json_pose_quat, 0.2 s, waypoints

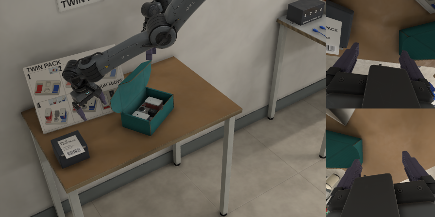R 487 13 180, -8 23 -97, 32 -92 -24, 94. L 491 482 180, -8 -23 -97, -34 -91 24, 94. Base. Camera -421 1493 1203, 40 -68 -62, -88 -47 -5
{"right": {"position": [0.487, 0.013, 0.180], "rotation": [0.120, -0.978, -0.167, 0.019], "gripper": 0.094}, "left": {"position": [0.491, 0.482, 0.180], "rotation": [0.120, 0.977, -0.176, -0.022], "gripper": 0.094}, "base": [0.000, 0.000, 0.000]}

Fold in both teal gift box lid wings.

{"left": {"position": [0.491, 0.481, 0.180], "rotation": [0.118, 0.977, -0.176, -0.021]}}
